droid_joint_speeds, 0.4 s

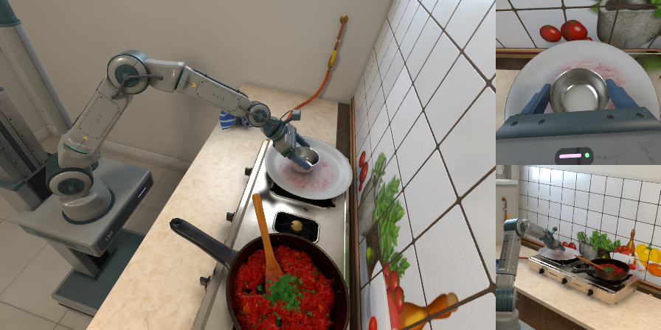R joints -45 35 -26 83 -11 14 -149, 744 286 159, 79 11 -60, 13 -99 0, 92. Torso joints 462. Camera 686 -370 721, -14 69 -71, 96 27 7

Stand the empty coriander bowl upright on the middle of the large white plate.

[0.00, 0.01, 0.00, 0.00, 0.00, -0.01, 0.01, 0.25, 0.000]
